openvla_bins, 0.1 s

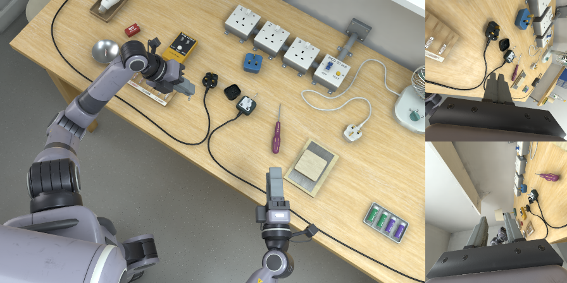R 148 81 1073, 0 -94 34, -4 34 94, 38. L -66 -146 1241, 60 30 74, 80 -18 -58, 5. Camera 1248, 4 -34 -94

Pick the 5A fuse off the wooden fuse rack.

128 128 128 128 128 128 103 136 135 121 124 141 130 0
